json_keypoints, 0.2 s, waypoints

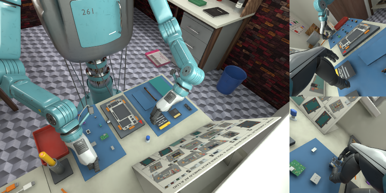R 528 -261 22, 0 0 -100, 100 0 0, 17, tips 17 24 106, 17 68 108, 6 43 69. L 524 65 51, 1 0 -100, -9 100 0, 81, tips 15 1 124, 21 -94 125, 4 -94 125. Base. Camera 761 -257 641, -47 42 -77, 58 81 9
{"right": {"points": [528.0, -261.8, 142.0, 509.2, -261.4, 22.0, 546.2, -261.5, 21.9], "thumb": [17.3, 23.9, 106.5], "index": [17.0, 68.4, 108.2], "middle": [6.4, 43.4, 68.5]}, "left": {"points": [523.1, 65.9, 171.4, 519.5, 115.7, 51.1, 528.4, 15.3, 51.6], "thumb": [15.1, 1.4, 124.2], "index": [21.2, -94.5, 125.2], "middle": [3.8, -94.4, 125.4]}, "base": [0.0, 0.0, 0.000]}

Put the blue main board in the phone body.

{"right": {"points": [528.2, -261.8, 146.3, 510.8, -261.5, 26.3, 544.8, -261.6, 26.2], "thumb": [17.0, 25.3, 105.6], "index": [17.2, 65.1, 107.1], "middle": [6.4, 43.5, 68.4]}, "left": {"points": [523.2, 66.2, 171.3, 519.7, 116.0, 51.1, 528.6, 15.5, 51.5], "thumb": [15.3, 1.9, 124.2], "index": [21.1, -94.0, 125.5], "middle": [3.9, -94.1, 125.4]}}
